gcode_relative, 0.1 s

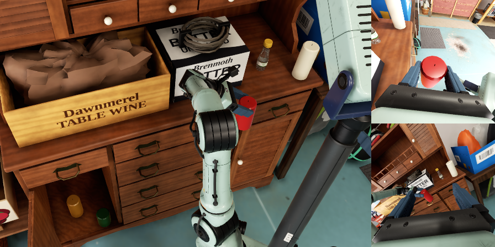R 207 -131 970, 71 69 -14, 61 -70 -37, 94. L 313 220 801, 43 -72 -54, -86 -51 1, 59. Camera -551 139 1763, 58 19 -79, 39 -92 7

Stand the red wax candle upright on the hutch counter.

T2 G91 G1 X18.9 Y-10.0 Z10.1 A0.2 B0.1 C0.1 S49.1
